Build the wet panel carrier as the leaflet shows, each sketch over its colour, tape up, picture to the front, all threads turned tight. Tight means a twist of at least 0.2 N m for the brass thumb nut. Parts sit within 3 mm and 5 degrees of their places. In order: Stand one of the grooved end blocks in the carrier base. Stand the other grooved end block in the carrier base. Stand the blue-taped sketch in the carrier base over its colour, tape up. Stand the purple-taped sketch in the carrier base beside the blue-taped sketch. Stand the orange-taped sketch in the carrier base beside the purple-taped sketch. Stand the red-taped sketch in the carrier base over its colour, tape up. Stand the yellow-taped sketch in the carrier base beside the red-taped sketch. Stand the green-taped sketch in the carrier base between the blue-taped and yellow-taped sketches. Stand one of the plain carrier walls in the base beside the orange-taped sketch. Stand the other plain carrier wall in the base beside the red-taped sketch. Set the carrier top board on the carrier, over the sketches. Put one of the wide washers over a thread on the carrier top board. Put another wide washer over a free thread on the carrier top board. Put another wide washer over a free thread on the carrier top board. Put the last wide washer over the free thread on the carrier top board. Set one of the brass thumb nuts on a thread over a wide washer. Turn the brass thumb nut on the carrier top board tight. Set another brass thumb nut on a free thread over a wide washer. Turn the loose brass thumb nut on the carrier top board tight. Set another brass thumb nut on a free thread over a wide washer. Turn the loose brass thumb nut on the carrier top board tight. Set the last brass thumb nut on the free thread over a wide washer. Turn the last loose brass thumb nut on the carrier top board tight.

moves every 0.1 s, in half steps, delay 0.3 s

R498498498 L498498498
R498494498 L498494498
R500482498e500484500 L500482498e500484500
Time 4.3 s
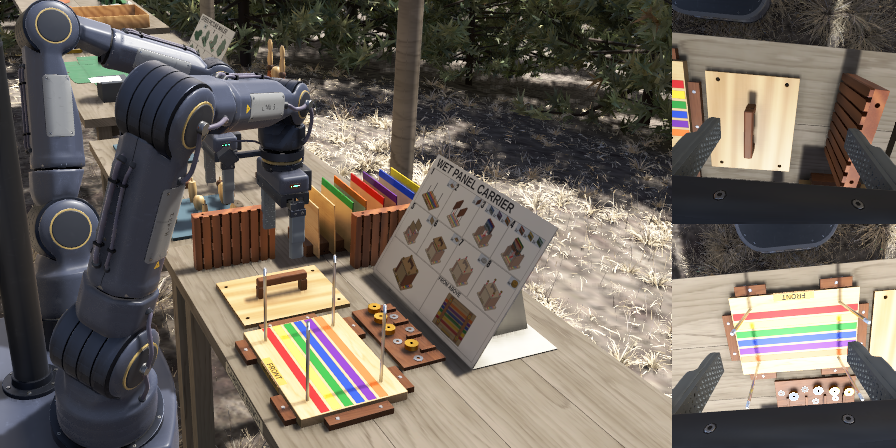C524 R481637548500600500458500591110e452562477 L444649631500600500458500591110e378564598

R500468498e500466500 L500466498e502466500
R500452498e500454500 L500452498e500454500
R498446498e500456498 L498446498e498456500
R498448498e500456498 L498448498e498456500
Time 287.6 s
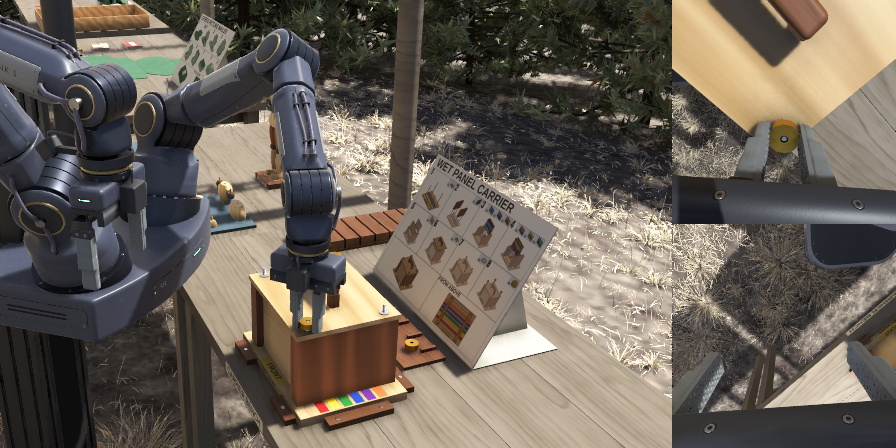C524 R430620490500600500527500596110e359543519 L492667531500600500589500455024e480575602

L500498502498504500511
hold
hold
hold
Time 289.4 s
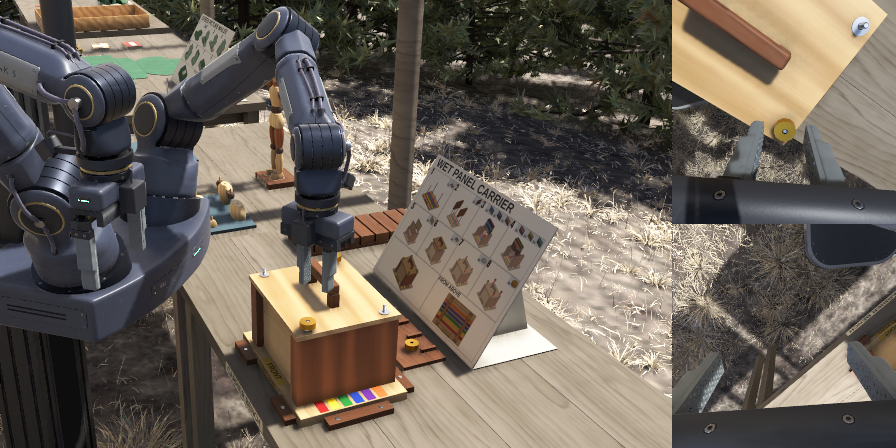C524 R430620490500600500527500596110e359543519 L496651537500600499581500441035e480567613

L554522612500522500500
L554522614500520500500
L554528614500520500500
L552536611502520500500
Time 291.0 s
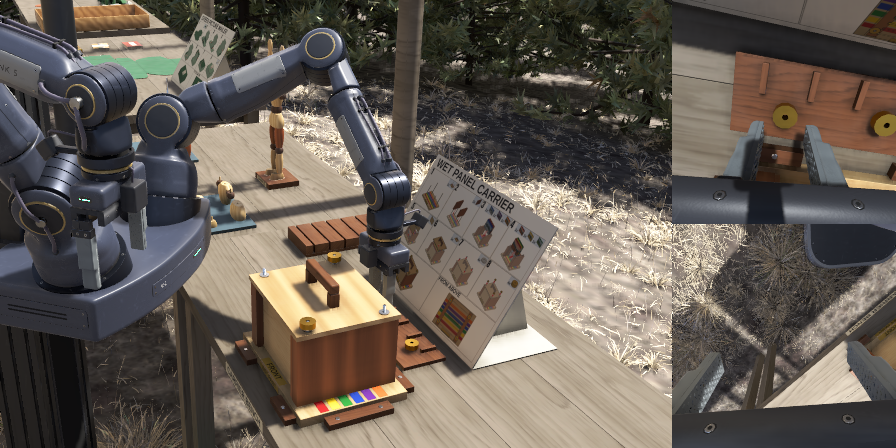C524 R430620490500600500527500596110e359543519 L527694601500600500550500413035e496585652

hold
L500498500
hold
hold
L498498500
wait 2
L498510500
L498522500
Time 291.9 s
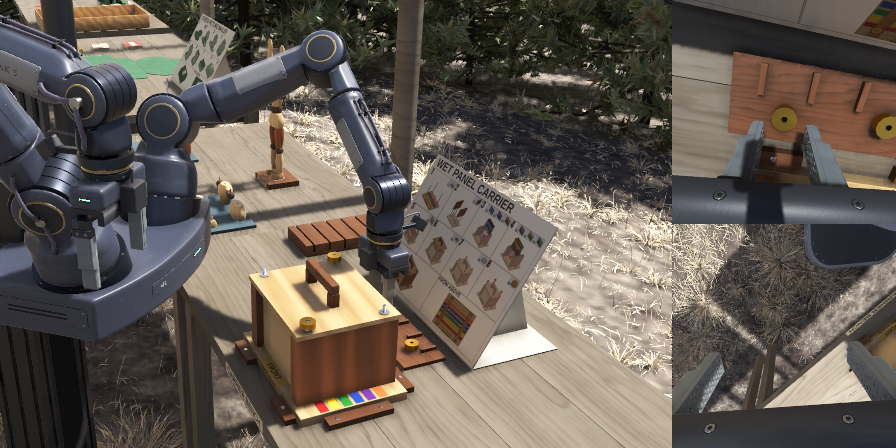C524 R430620490500600500527500596110e359543519 L527695601500600500550500413035e496585652

L498536500
L500538500
L498534500
L498520502
L498510502
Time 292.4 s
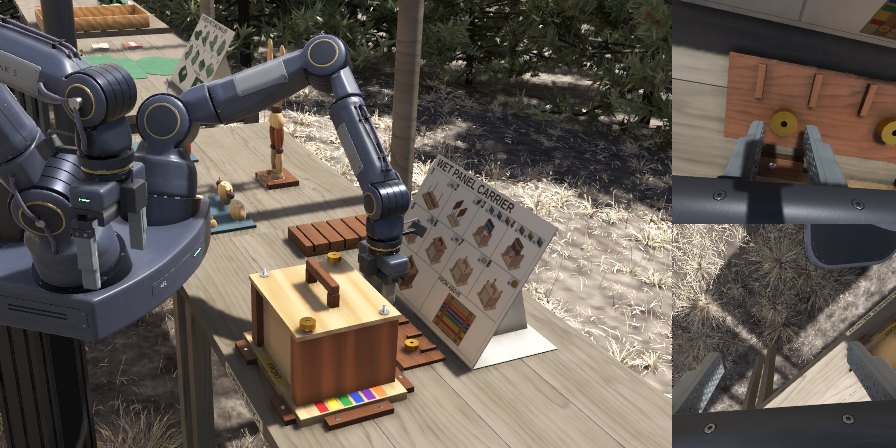C524 R430620490500600500527500596110e359543519 L527698601500600500550500413035e497588651

hold
hold
L498498500500502500465
hold
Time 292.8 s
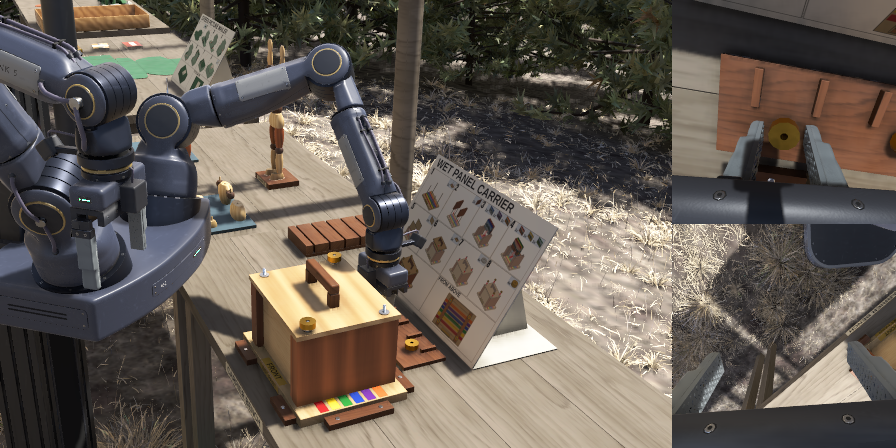C524 R430620490500600500527500596110e359543519 L526704601500600500550500413035e498591649

hold
hold
hold
hold
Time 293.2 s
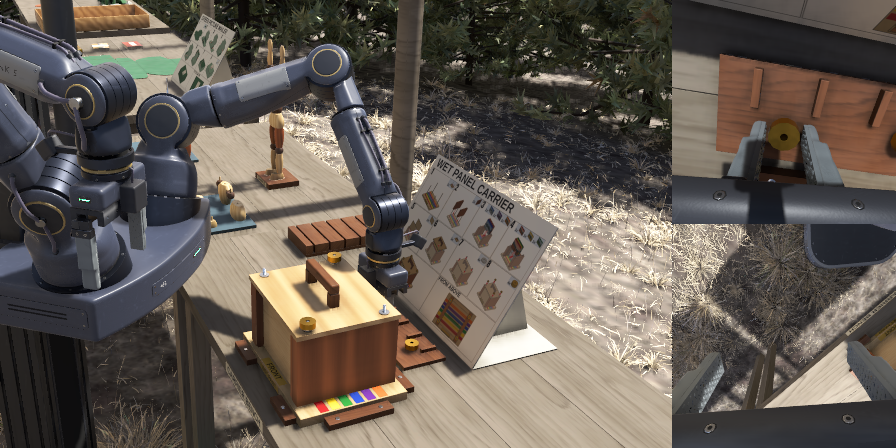C524 R430620490500600500527500596110e359543519 L526704601500600500549500413031e498591649

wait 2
L500484500
L500466500
L498440500
L498420500500496500500
L498404498500490500500
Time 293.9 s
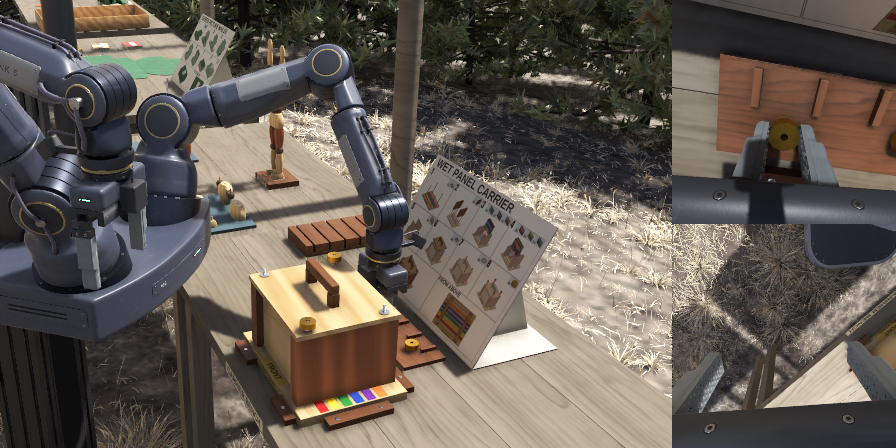C524 R430620490500600500527500596110e359543519 L527704600500600500549500413025e498591650

L497400492500480500500
L497400484500460500500
L496404474500438502500
L498428468500420502500
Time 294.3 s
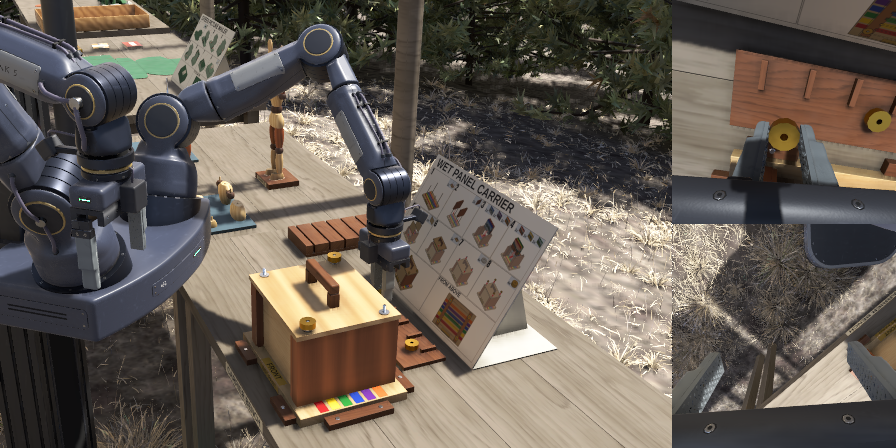C524 R430620490500600500527500596110e359543519 L527688600500600500552500415025e494581652

L497450464500408500500e486474467
L497468462500404500500
L497476460500402500500
L497480460500400500500
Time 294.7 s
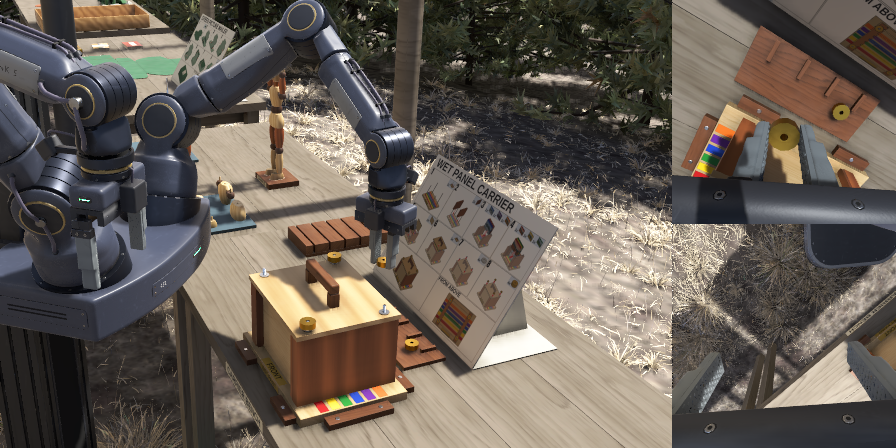C524 R430620490500600500527500596110e359543519 L526669595500600500582500443025e488569649

L495482460500400500500
L495480460500400500500
L497480460500400500500
L497480462500400500500
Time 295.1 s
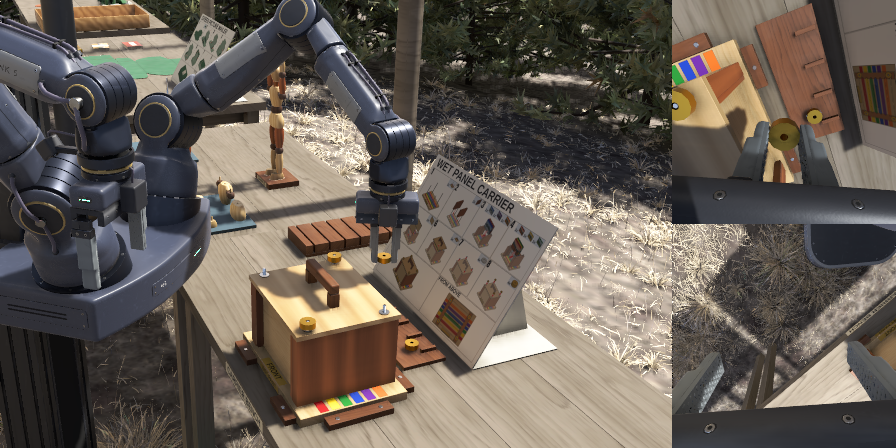C524 R430620490500600500527500596110e359543519 L526664587500600500600500509025e485565641

L497480462500400500500
L497480460500398500500
L495480460500400500500
L495480462500402500500
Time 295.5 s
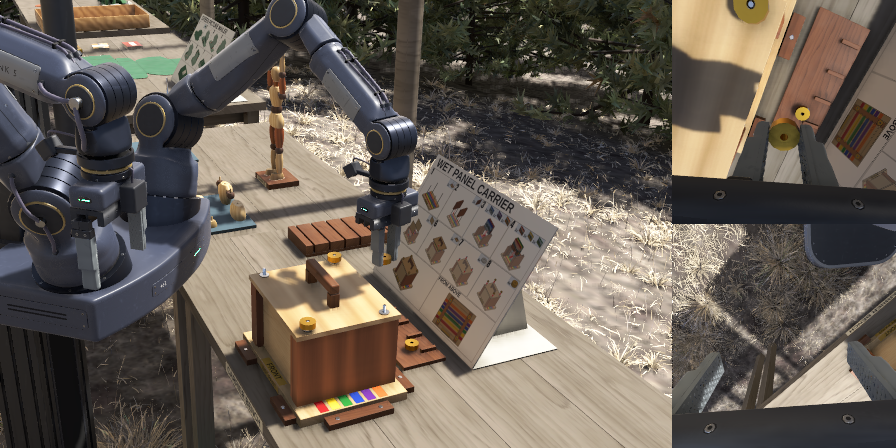C524 R430620490500600500527500596110e359543519 L526660578500600500569500573025e482563631

L497480462500402500500e485500459
L497480460500400500500e485502459
L497480460500398498500e483502457
L497480460500400498500
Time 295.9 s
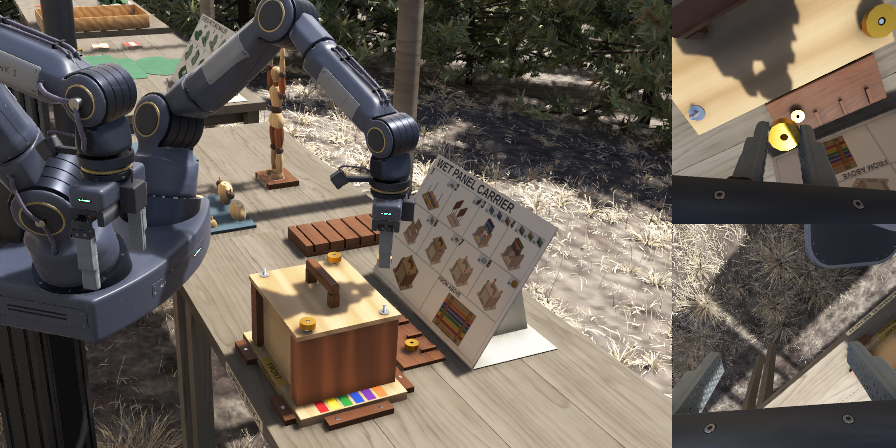C524 R430620490500600500527500596110e359543519 L525656570500600500503500600025e478561621

L495480462500402500500
L495480462500398500500
L497480462500398500500
L497480460500400498500
